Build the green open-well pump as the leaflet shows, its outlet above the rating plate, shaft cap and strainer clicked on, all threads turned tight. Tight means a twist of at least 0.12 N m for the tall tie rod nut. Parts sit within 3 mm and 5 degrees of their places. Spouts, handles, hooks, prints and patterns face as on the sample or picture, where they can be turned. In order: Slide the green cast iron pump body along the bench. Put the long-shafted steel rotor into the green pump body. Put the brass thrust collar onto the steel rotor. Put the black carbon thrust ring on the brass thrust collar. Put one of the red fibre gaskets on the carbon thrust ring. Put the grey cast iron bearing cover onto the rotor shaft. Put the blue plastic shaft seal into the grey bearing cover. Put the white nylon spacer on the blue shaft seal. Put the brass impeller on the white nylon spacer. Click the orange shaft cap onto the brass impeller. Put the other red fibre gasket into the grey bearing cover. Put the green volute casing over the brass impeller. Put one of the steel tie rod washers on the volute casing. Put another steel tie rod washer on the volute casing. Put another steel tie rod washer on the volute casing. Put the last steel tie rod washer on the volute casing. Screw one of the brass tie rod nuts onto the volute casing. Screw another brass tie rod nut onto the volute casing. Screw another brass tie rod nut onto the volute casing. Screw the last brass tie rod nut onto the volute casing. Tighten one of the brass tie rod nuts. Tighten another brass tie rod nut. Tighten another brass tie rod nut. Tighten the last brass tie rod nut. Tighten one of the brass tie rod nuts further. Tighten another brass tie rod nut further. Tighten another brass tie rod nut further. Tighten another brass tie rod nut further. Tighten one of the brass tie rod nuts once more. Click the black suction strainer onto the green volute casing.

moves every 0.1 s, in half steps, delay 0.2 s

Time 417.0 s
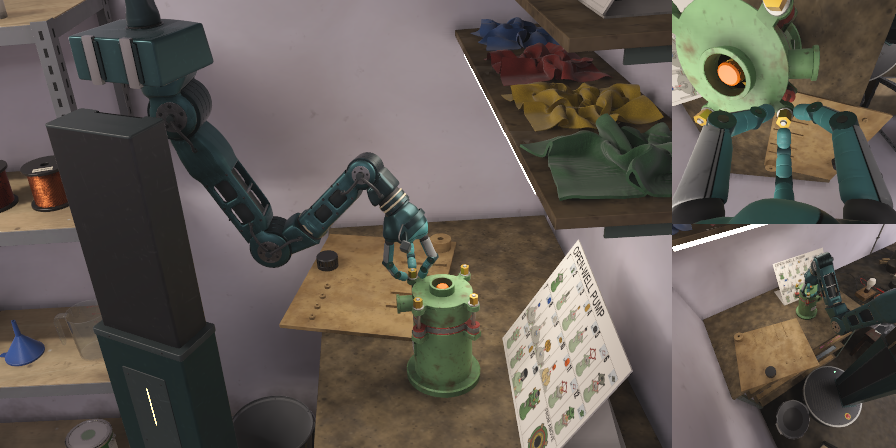C528 R522702567511599505415507552027t500478652i519511652m481511652e449687580

hold
hold
R500500500
hold
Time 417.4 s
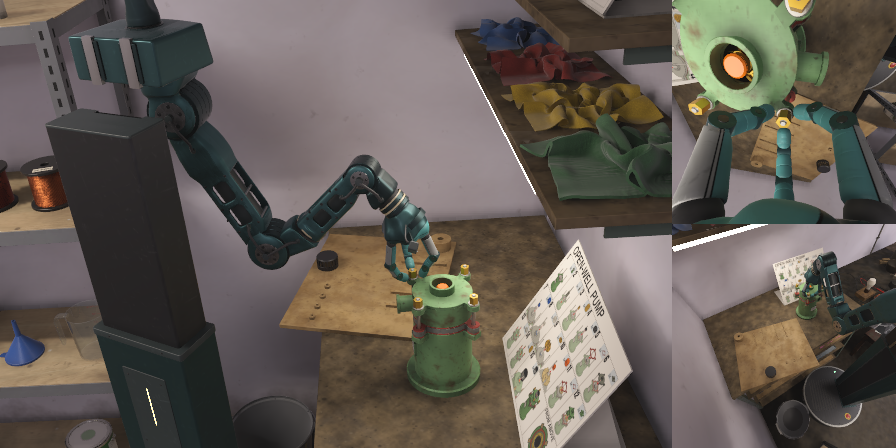C528 R522702567511599507409507542027t500478652i519511652m481511652e448687579

hold
Rt500504500i497498500m502499500
Rt500505500i496498500m503498500
Rt500505500i496498500
Rt500505500i496498500m503498500
